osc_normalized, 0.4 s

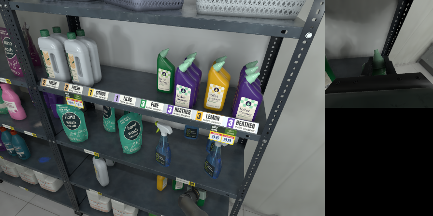R 684 -316 188, 88 -38 -29, -29 -91 30, 29. Base. Camera -145 -289 1240, 80 26 -54, 33 -94 3

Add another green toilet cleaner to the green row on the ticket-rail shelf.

[-0.001, 0.000, 0.073, 0.000, 0.000, 0.000, 0.99, 0.000, 0.000, 0.000]
